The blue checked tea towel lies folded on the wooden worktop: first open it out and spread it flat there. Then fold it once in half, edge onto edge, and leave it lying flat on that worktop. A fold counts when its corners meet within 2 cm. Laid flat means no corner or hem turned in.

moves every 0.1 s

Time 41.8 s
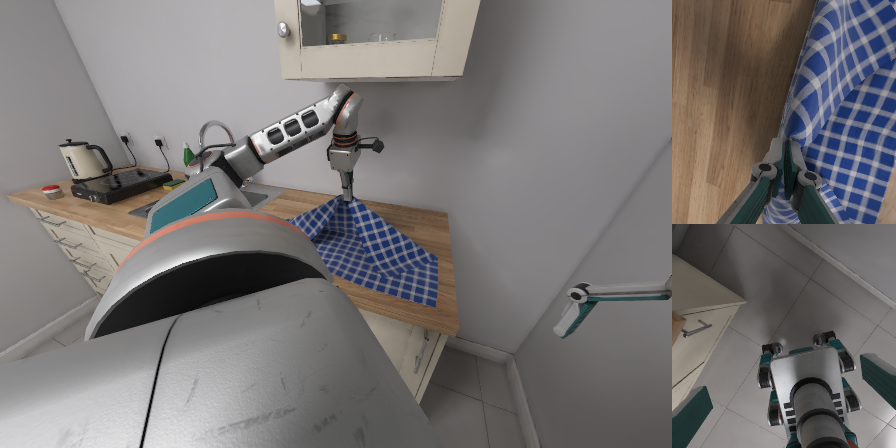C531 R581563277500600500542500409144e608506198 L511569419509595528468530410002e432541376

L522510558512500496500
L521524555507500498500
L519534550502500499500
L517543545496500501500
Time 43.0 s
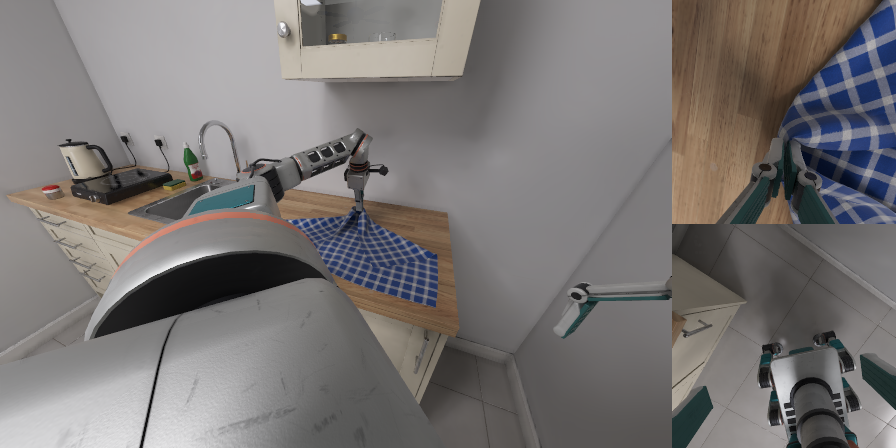C531 R581563277500600500542500409144e608506198 L524599454509596526468528409002e454550384

L506523517
L507524517
L506524518
L507522517
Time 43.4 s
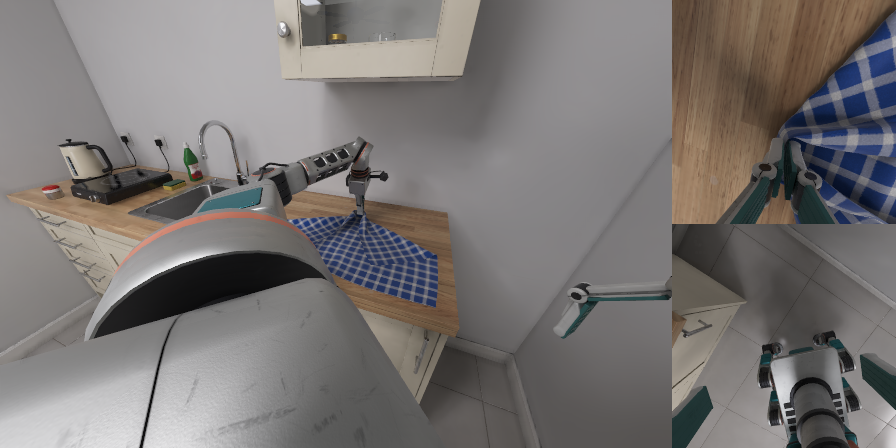C531 R581563277500600500542500409144e608506198 L526606460509596526468528409002e459553385

L505519515500500500529
L505511511
L503504508
L503500508
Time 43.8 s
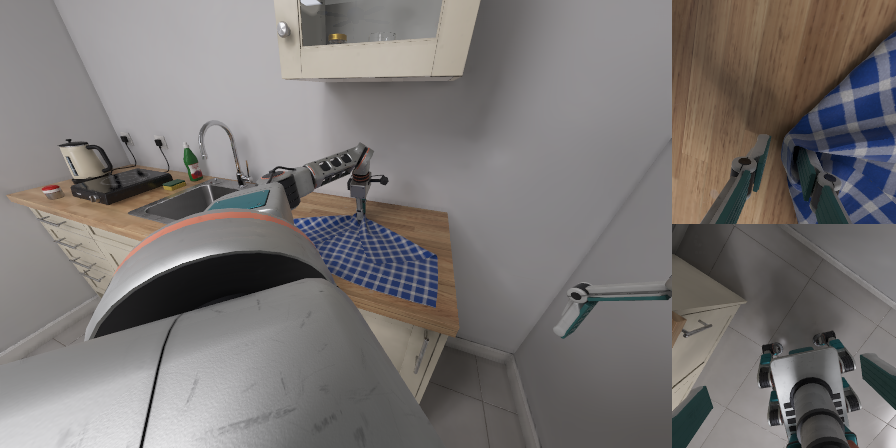C531 R581563277500600500542500409144e608506198 L527611464509596526468527409031e464555385

L503500509e510497501
L505501513
L507501517
L508500521
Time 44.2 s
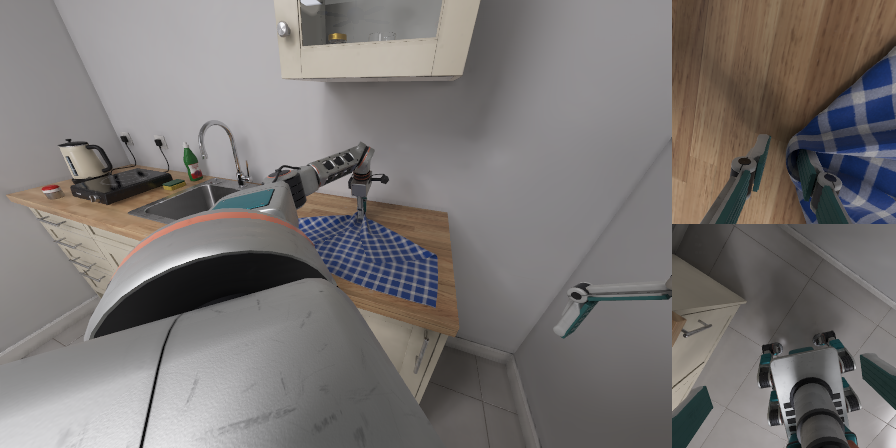C531 R581563277500600500542500409144e608506198 L529611467509596526468527409032e469554386

L508500522
L507498521
L506495518
L504486512
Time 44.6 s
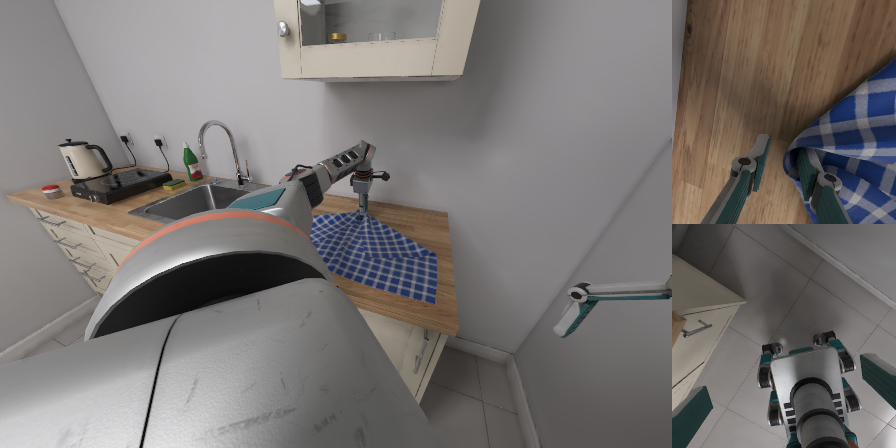C531 R581563277500600500542500409144e608506198 L531610473509596525468527409031e480553385

L502478506501500500505
L500475500
L498475495501500500514
L497474492
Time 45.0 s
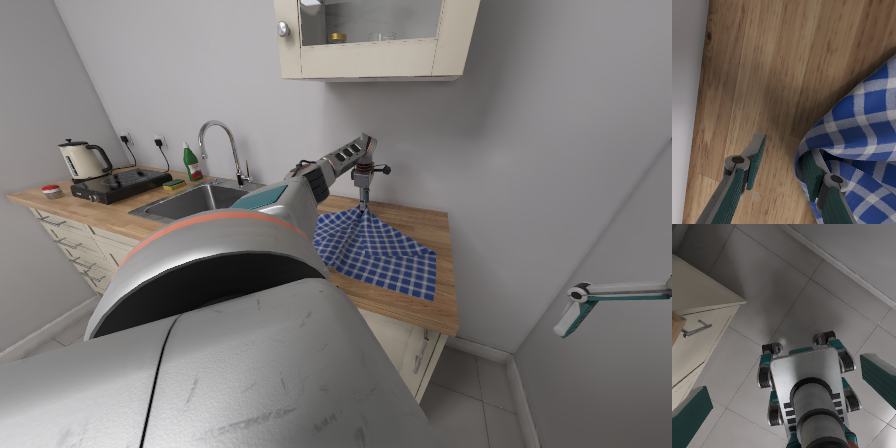C531 R581562277500600500542500409144e608506198 L531603475510596526468528409046e482550386

L495473489500500500504
L496474488
L496478490
L498486493
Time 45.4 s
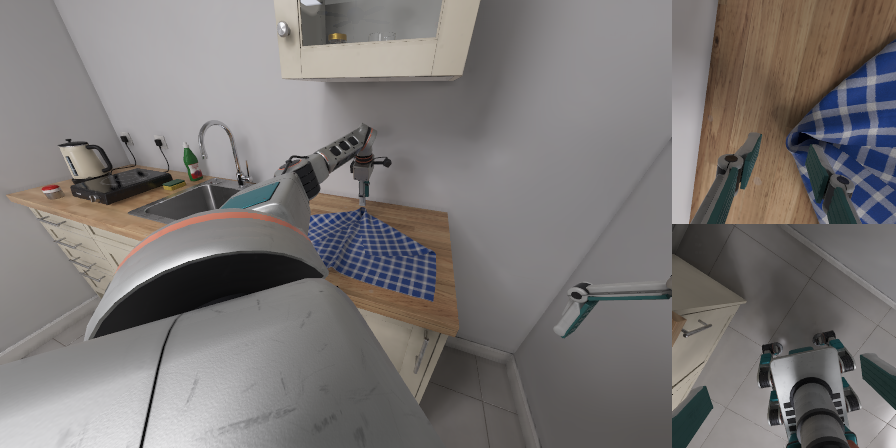C531 R581562277500600500542500409144e608506198 L530595471510596527468528410050e476548386

hold
hold
hold
hold
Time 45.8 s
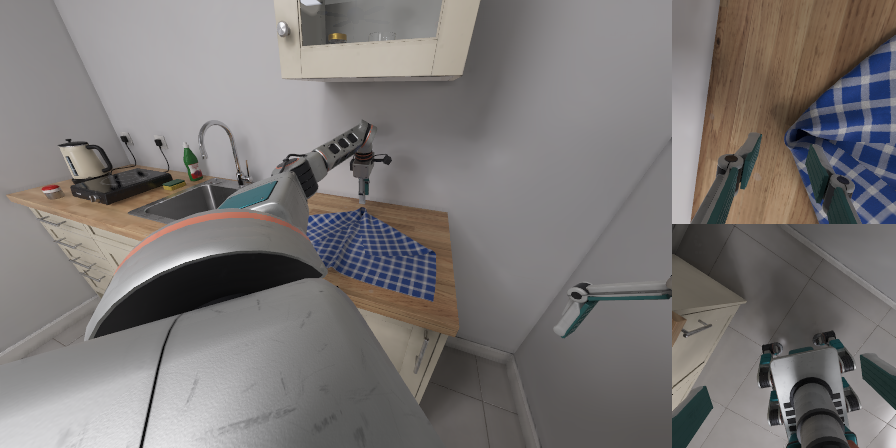C531 R581563277500600500542500409144e608506198 L530594471510596526468528409050e475547386

L500497491500502501500
L499494479501504501500
L498489462501507501500
L497487447501509501500
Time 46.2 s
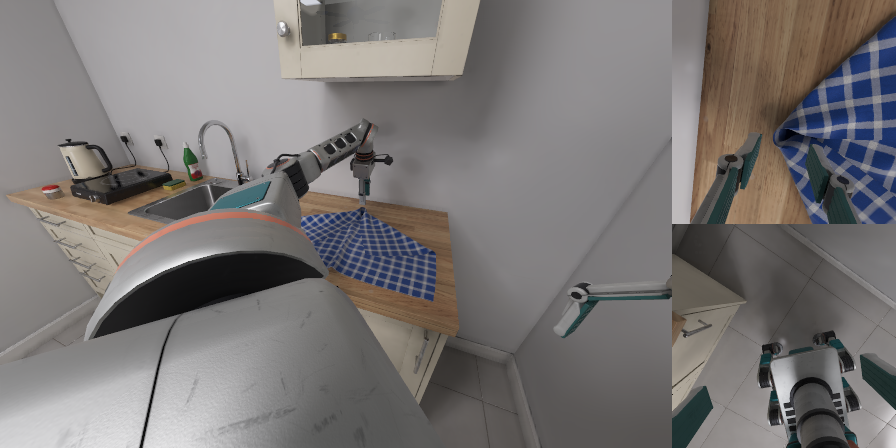C531 R581563277500600500542500409144e608506198 L530592464510596527464529411050e469547386

L497488436502511502500
L497491428503512504500
L497496425502513504500
L497500424499513504500
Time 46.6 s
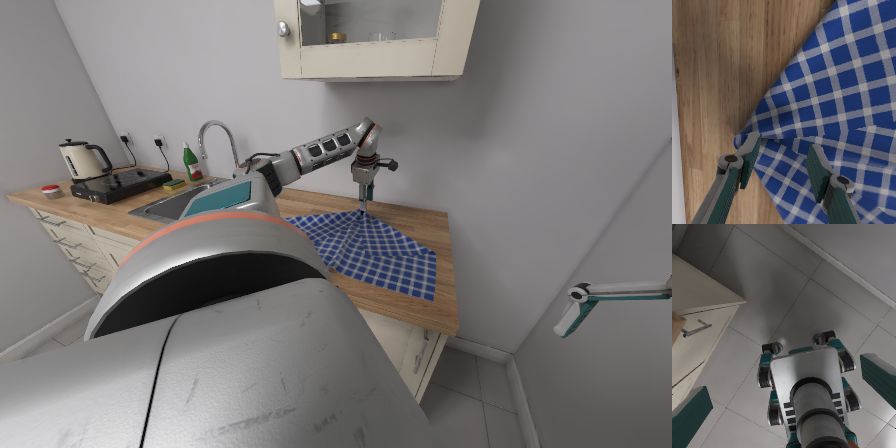C531 R581563277500600500542500409144e608506198 L529589443510595530452531418050e453546384

L497505429494513504500
L497509435490512506500
L498515441485511507500
L499519446482511509500
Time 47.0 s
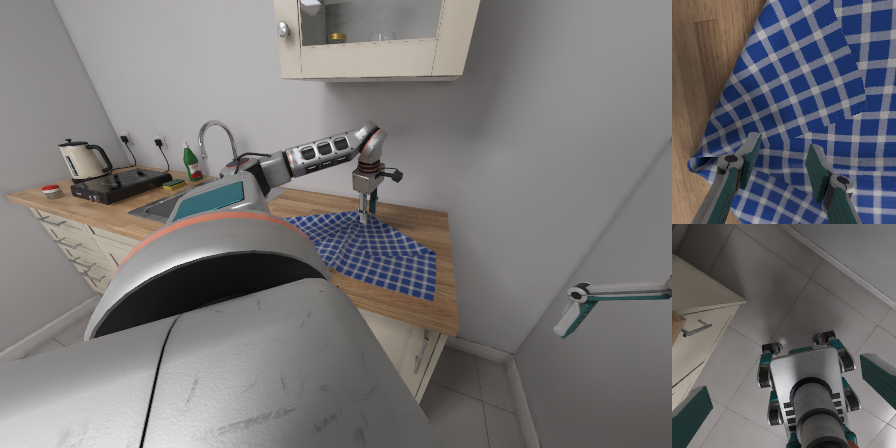C531 R581563277500600500542500409144e608506198 L529592423508598519441520422050e446546382

L499525448482511509500
L499530451484511508500
L499530457488510506500
L499525466491508504500
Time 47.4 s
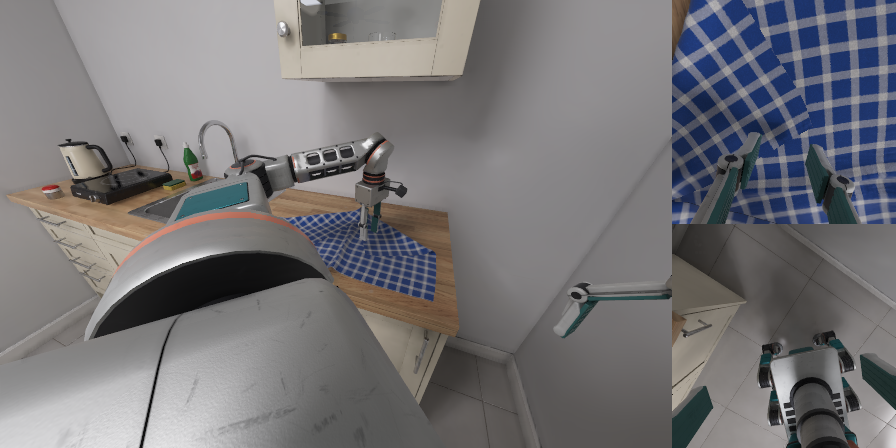C531 R581563277500600500542500409144e608506198 L528600408501600503431503428050e448547382

L500516478
hold
hold
hold
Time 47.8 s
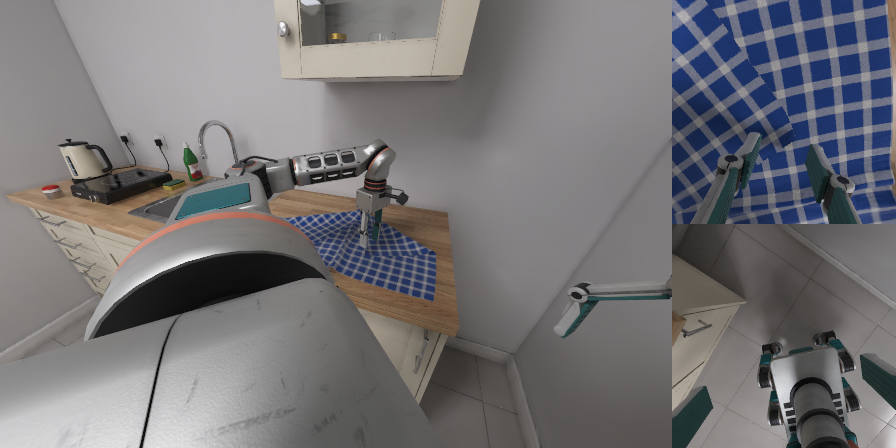C531 R581562277500600500542500409144e608506198 L528603404500600500429500430050e448547382

hold
hold
L496506497500500500485
L492511494501500499472
L490516492
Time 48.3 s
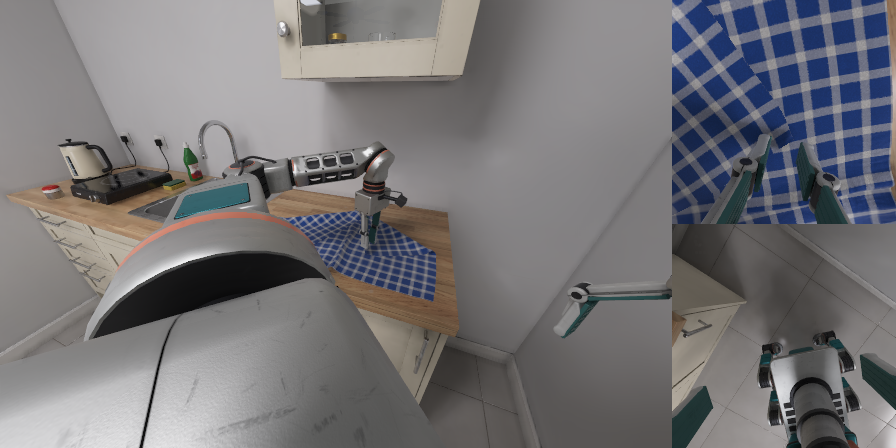C531 R581563277500600500542500409144e608506198 L527605403500600500429500430022e446547382

L490518493
L493518495501500499500
L495518496
L497516498
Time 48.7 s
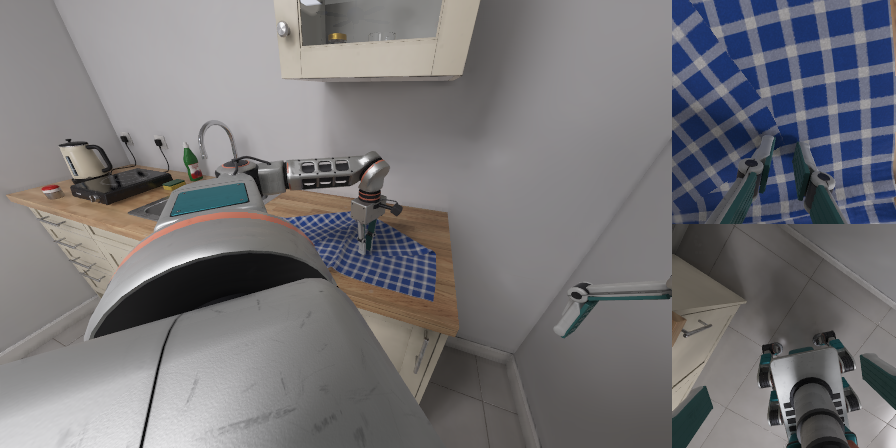C531 R581563277500600500542500409144e608506198 L525611401501600501429502430022e443546381

L499514499500500500508
L501510501
L503506502500500500515
L504503504
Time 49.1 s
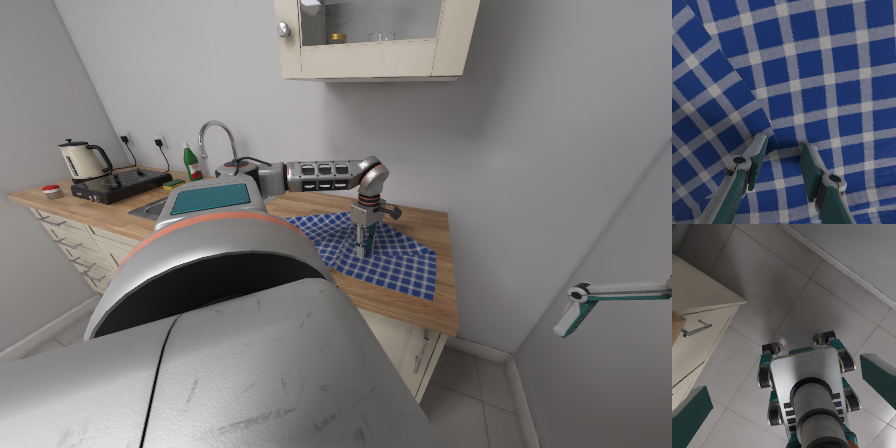C531 R581562277500600500542500409144e608506198 L525613402501600501429502430038e443547381

L504503505500500500508
L505503505
L505503505500500500508
L505503505
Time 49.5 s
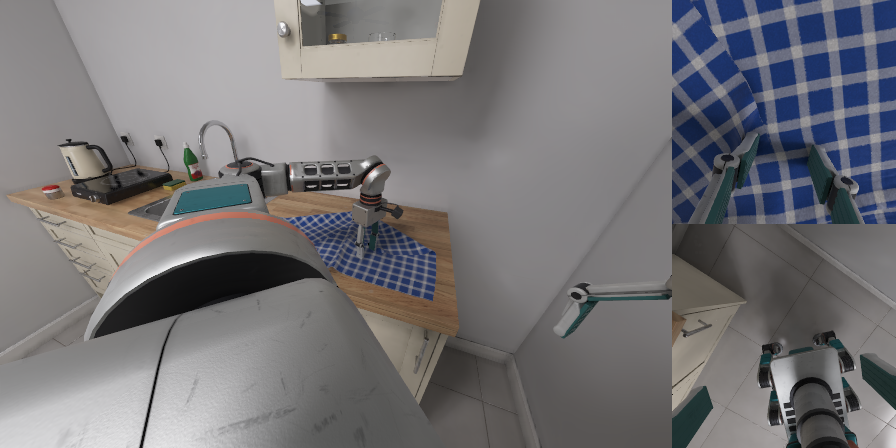C531 R581563277500600500542500409144e608506198 L526613403501600501429502430055e444547381

L505503505
hold
L503502503500501500496
L501495502
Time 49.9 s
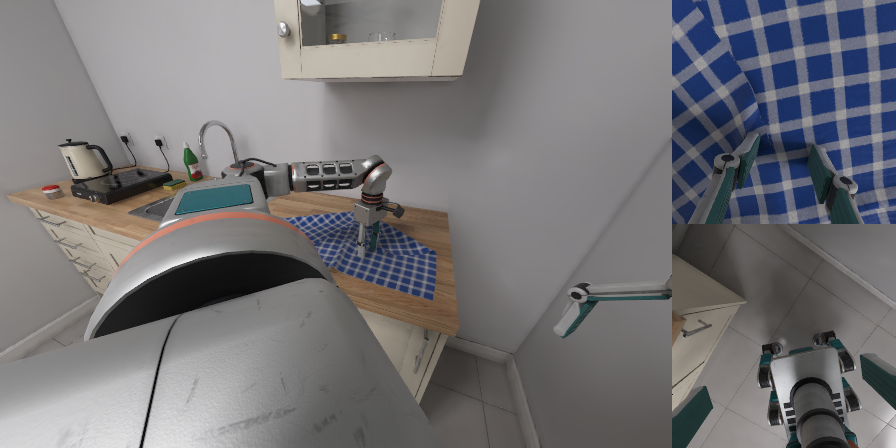C531 R581563277500600500542500409144e608506198 L528613404501600501429501430051e445548382

L501488503500500500494
L505482506499500501500
L510481510
L512492511
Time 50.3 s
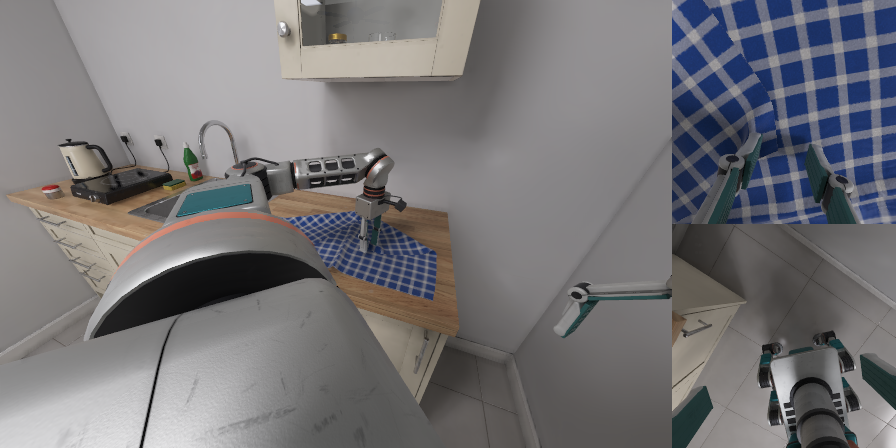C531 R581562277500600500542500409144e608506198 L529608406500600500428500430048e447548382

L512504510
L507513507
L504517504500500500489
L503513502
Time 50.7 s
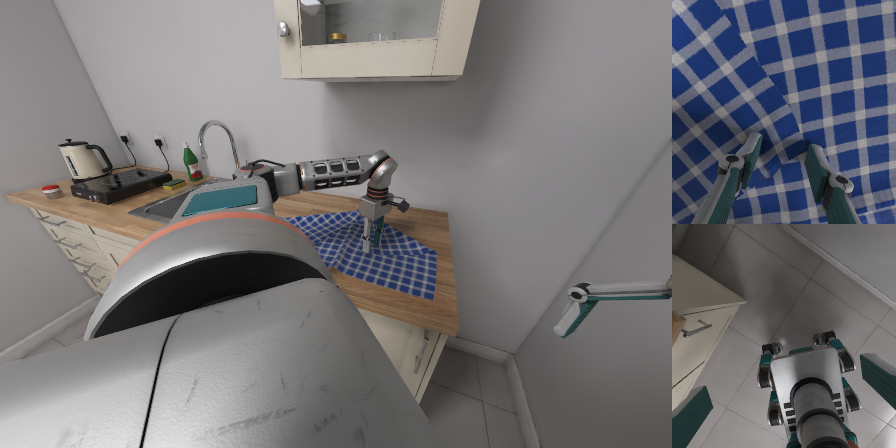C531 R581562277500600500542500409144e608506198 L532612408500600500428500430048e451549383

L503508503500500500477
L503504503
L503502504500500500487
L504501503
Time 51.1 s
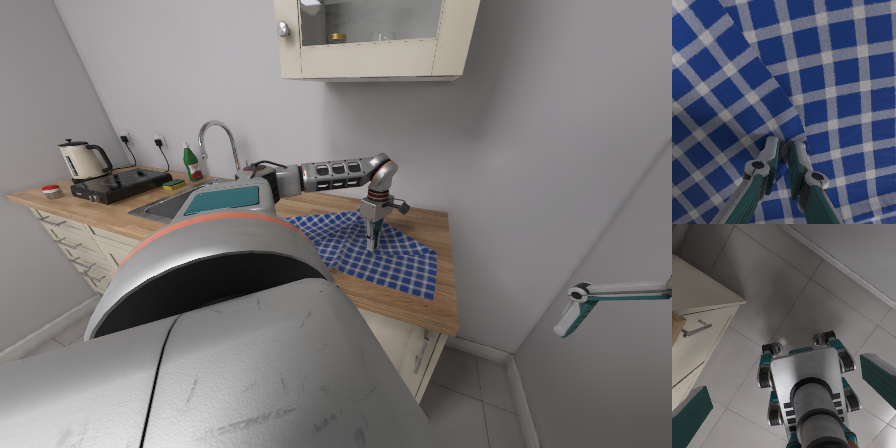C531 R581562277500600500542500409144e608506198 L532613409500600500429500430013e452550383

L504501504500500500494
L504501503501500500494
L503501503
L502500502500500500495
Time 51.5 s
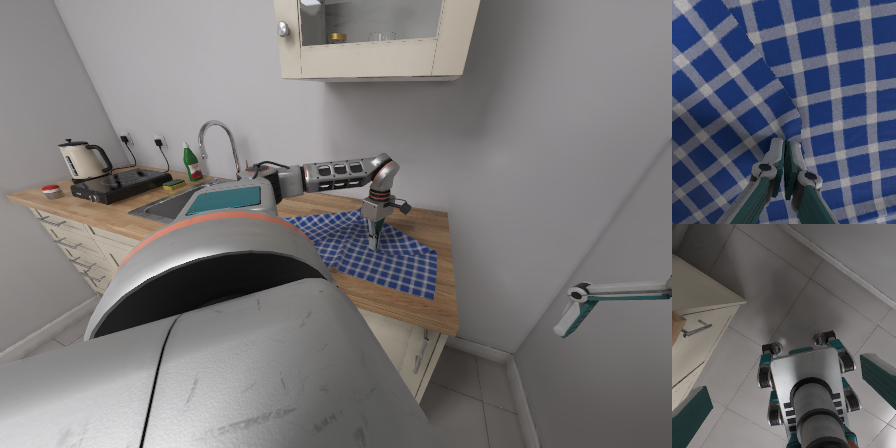C531 R581562277500600500542500409144e608506198 L534613410500600500429500430002e454550384

L502499502
L504491504
L507483506
L509476508
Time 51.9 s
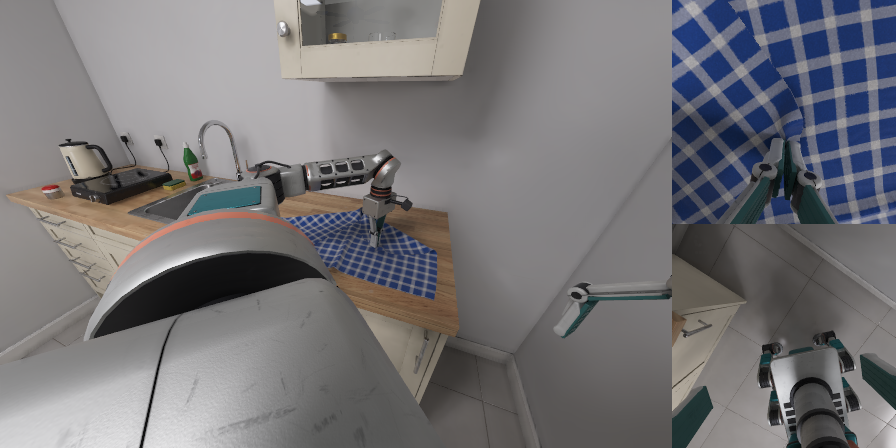C531 R581562277500600500542500409144e608506198 L535610411500600500428500430002e455550384

L510475509
L507481507
hold
hold
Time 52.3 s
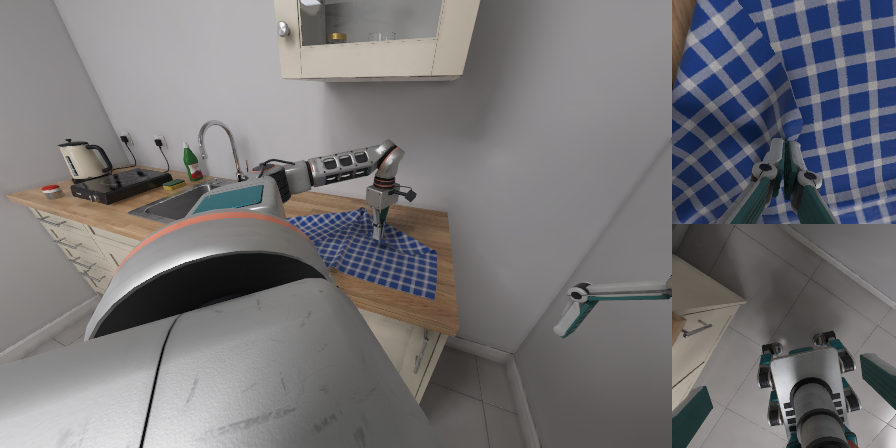C531 R581563277500600500542500409144e608506198 L537605413500600500428500430002e458550385

hold
hold
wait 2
L505492502503501498500
L510484505506502497500
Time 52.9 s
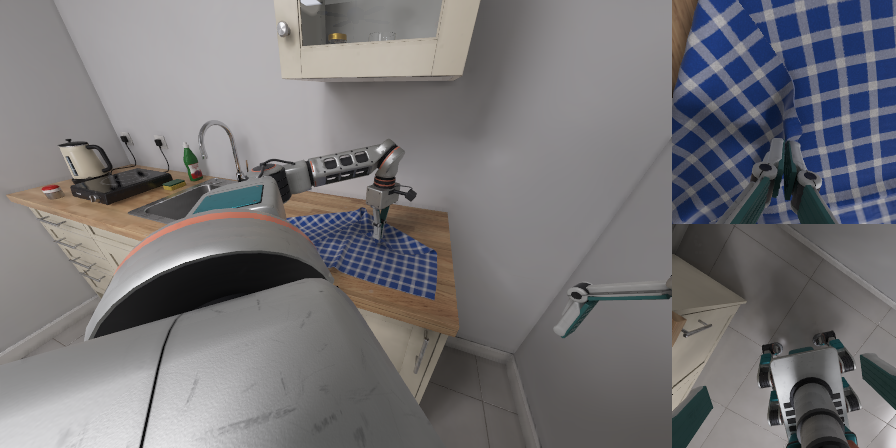C531 R581563277500600500542500409144e608506198 L537605413500600500428500430002e459550385

L518471510510504495500
L523463512512506493500
L525460514516507491500
L525462515518507490500
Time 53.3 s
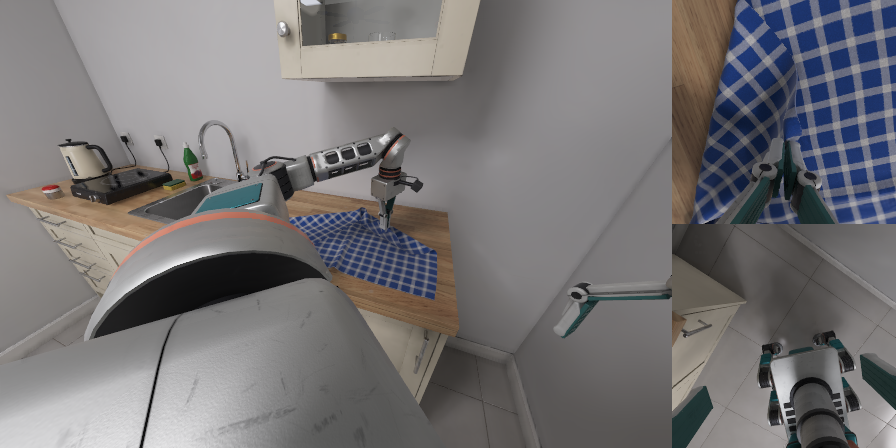C531 R581563277500600500542500409144e608506198 L543595417507599512425513435002e460548385

L525465515520506489500
L526467515520506489500
L530468518516506491500
L535471521510507494500
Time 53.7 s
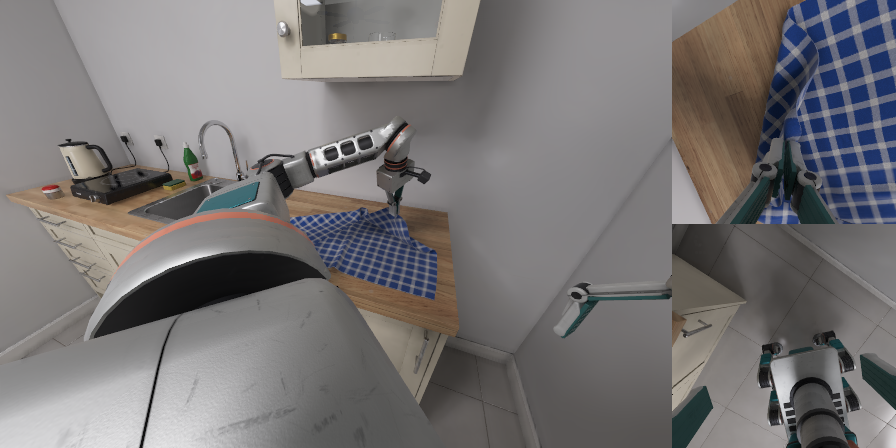C531 R581563277500600500542500409144e608506198 L551584422518593531424533444002e460547385

L543477526506508498500
L549485530504509500500
L552497532504509501500
L551508533505509500500
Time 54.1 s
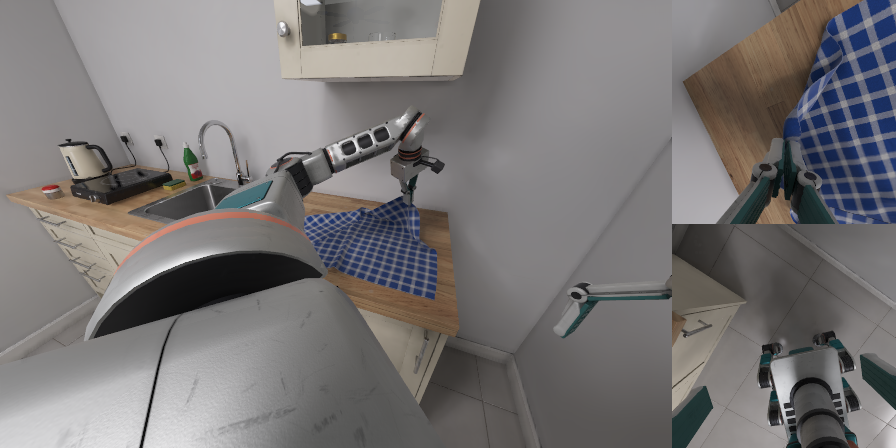C531 R581563277500600500542500409144e608506198 L565578430522592533420536453002e474546386

L549522532507509499500
L545531530510509497500
L541540527511509494500
L535543524512508492500
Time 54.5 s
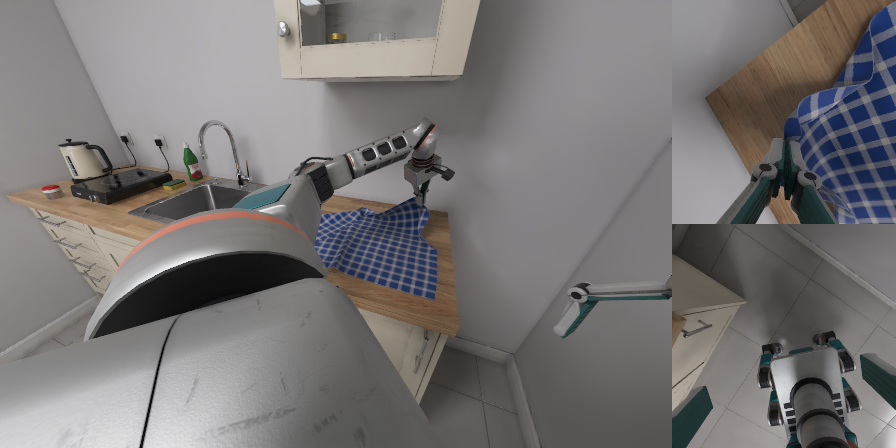C531 R581563277500600500542500409144e608506198 L579586440527589538416541464002e486550385

L527540519510507492500
L521533514508505493500
L516526511506503495500
L514522508504502497500
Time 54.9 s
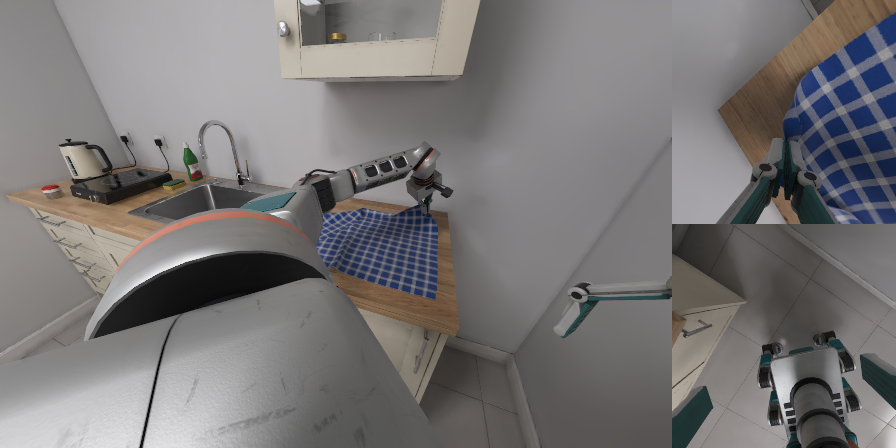C531 R581562277500600500542500409144e608506198 L587597445535583544418550473002e487557384

L515522508503501498500
L516523508503500499500
L517525508503500499500
L516525509503500499500
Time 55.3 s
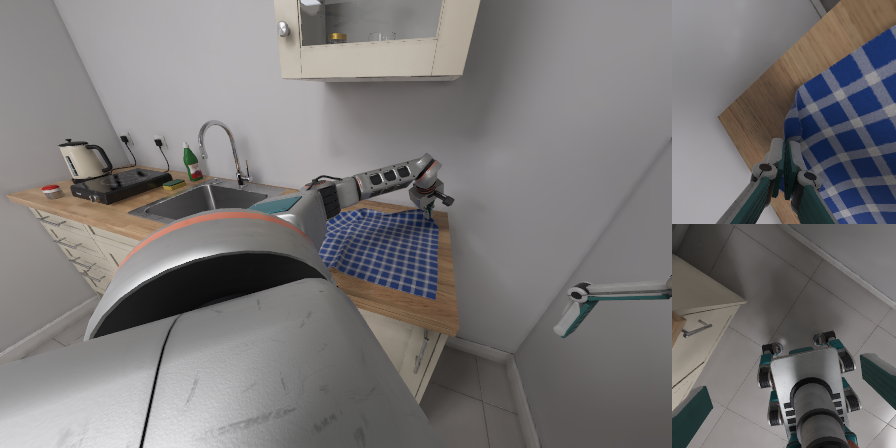C531 R581563277500600500542500409144e608506198 L591603448537581546418552475002e491560383

L515522508503500499500
L513518507503500499530
L511509504502500499500
L508501503
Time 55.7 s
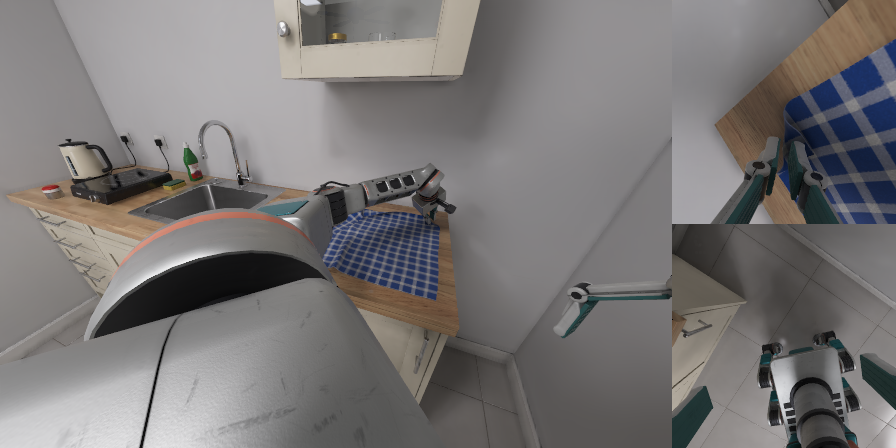C531 R581563277500600500542500409144e608506198 L596609450537579548418553476012e496563382

L508497503
L509498504
L517500507
L525501510
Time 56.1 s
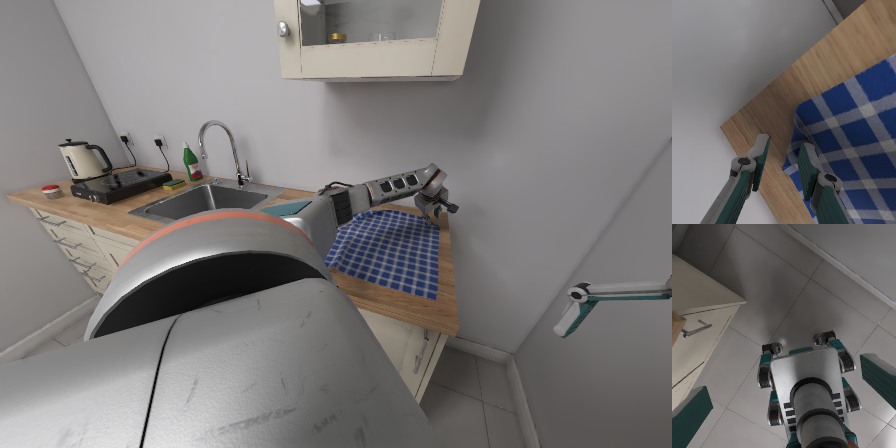C531 R581562277500600500542500409144e608506198 L599609451538579549419553477032e499563381

L530500511
L531500512
L527498511
L523495509
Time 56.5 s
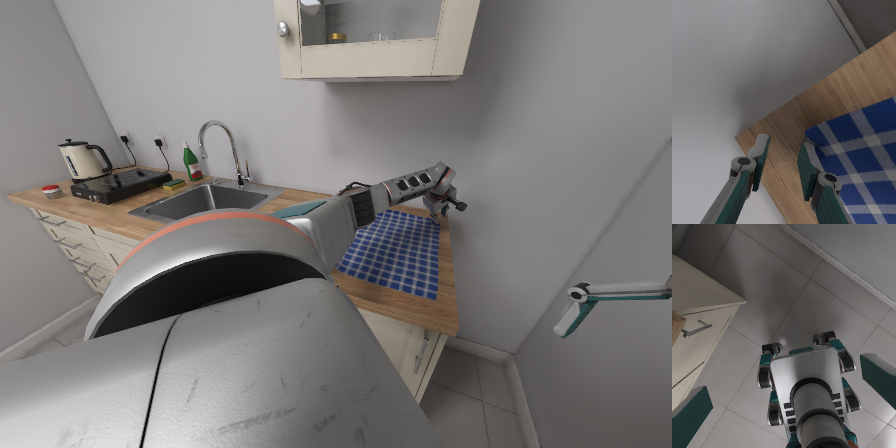C531 R581563277500600500542500409144e608506198 L607609455538579548419553477032e514560375

L516486506
L508478503501500500505
L501474500
L495474498500500500514
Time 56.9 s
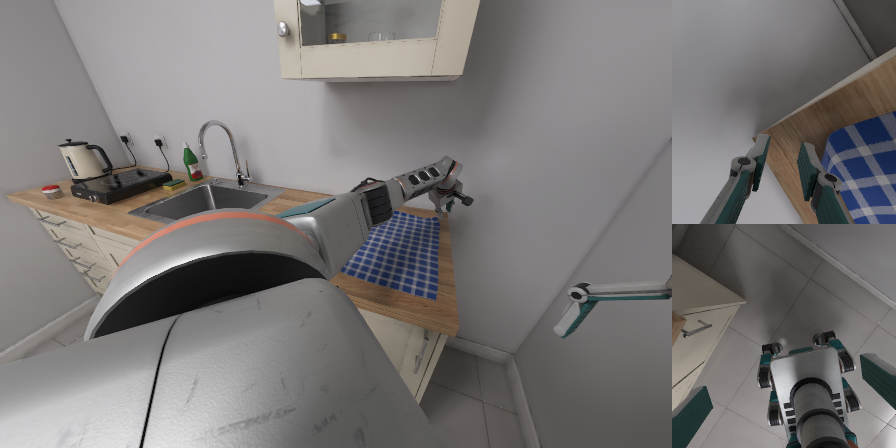C531 R581563277500600500542500409144e608506198 L612605457538579549419553477032e521556372

L491473497
L489471496500500500504e478486514
L488472496
L490477496
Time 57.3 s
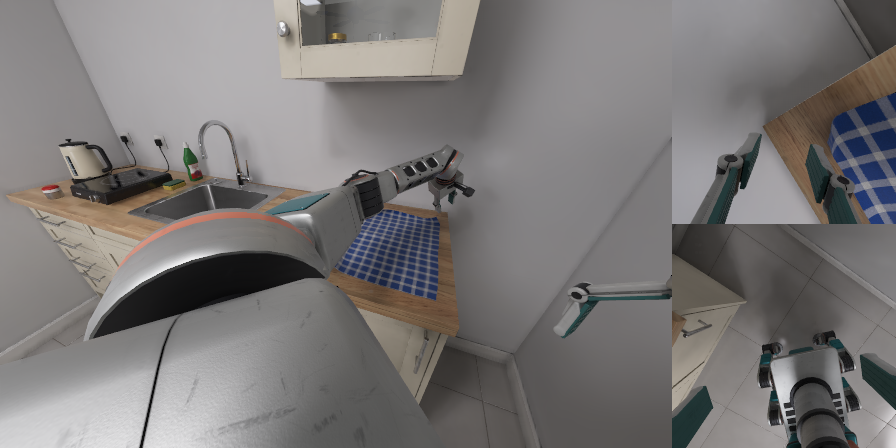C531 R581563277500600500542500409144e608506198 L609595455538578549419554477050e515553376

L493486497
L497493498
hold
hold
